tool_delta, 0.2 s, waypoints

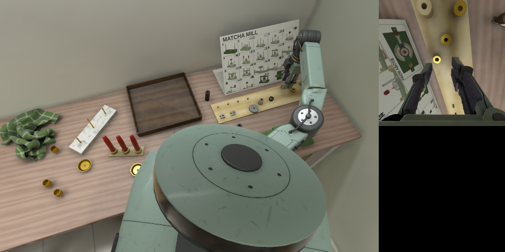R 454 869 752, -1 100 -1, 6 0 -100, 40. Base. Camera 941, -1 86 51, 100 1 0

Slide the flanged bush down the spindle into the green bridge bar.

R503486510500501501500
